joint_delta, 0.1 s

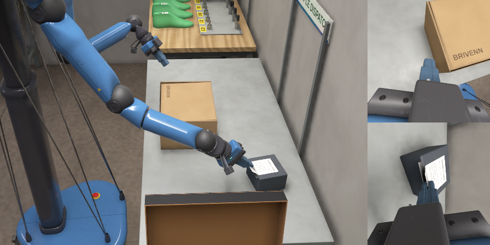R joints 23 30 46 41 -37 -145, 721 -397 98, 77 10 -64, 63 8 77, 0. L joints 16 -10 122 29 -81 -43, 478 217 205, 58 -34 -74, -51 -86 0, 0. Torso joints 786. Base. Camera 324 -1532 1137, 11 80 -59, 99 -13 1

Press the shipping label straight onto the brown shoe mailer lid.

R500502497502502498501 L500500499500500500501 B500500500
